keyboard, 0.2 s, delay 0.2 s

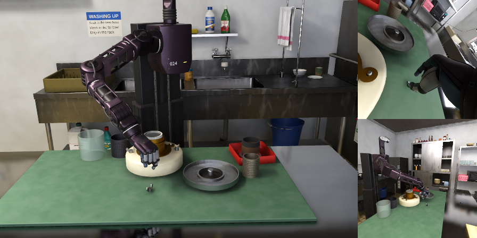R -111 507 1007, 0 100 0, 86 0 -52, 10, tips 13 23 104, 13 54 105, 5 36 62, -8 34 55, -18 33 50. Base. Camera 601, -1 32 95, 100 2 0

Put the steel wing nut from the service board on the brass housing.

> f6 s3 z6
